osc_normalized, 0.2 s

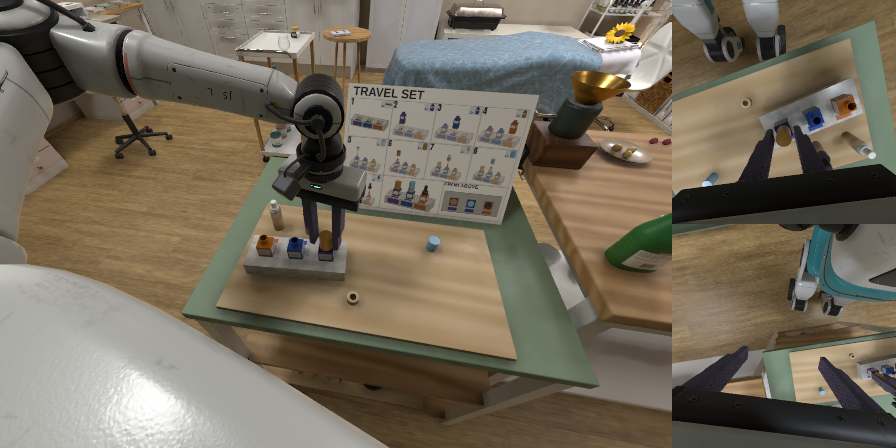R 298 -224 347, 0 0 -100, 0 100 0, 128. L 418 201 101, 0 0 -100, -12 99 0, 36. Base. Head 27 48. Camera 140 36 505, 60 30 -74, 45 -89 0

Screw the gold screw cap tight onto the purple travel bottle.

[0.000, 0.000, 0.000, 0.000, 0.000, 0.000, -1.00, 0.002, -0.001, 0.002, 0.001, 0.001, 0.685, 0.43, 0.000, 0.000, 0.000, 0.000, 0.000]
